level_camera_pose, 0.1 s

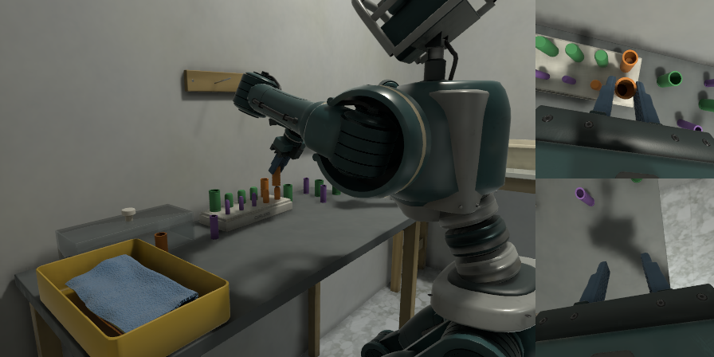R 345 162 1210, -18 97 17, 69 0 73, 47. L 23 202 1156, -42 82 39, 69 0 73, 27. Base. Camera 345, 0 20 98, 100 2 0
R586540552482597517569500573047 L506551539458582539569500573027 B500500500

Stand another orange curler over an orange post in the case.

L506552540458582539569500573023
